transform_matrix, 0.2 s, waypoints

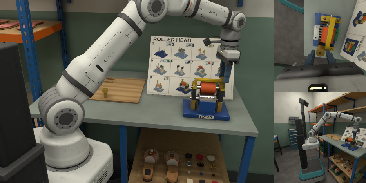R 578 -392 176, -1 0 -100, 88 48 -1, 37. Base. Camera -446 -480 547, 83 38 -41, 42 -91 1
matrix: -0.480 0.877 -0.007 0.578 0.877 0.480 0.001 -0.392 0.004 -0.005 -1.000 0.176; gripper: 0.037
base: 0.000 0.000 0.000

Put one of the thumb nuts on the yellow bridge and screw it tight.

matrix: -0.694 0.720 -0.001 0.579 0.720 0.694 -0.001 -0.392 0.000 -0.001 -1.000 0.176; gripper: 0.000
base: 0.001 0.000 0.000
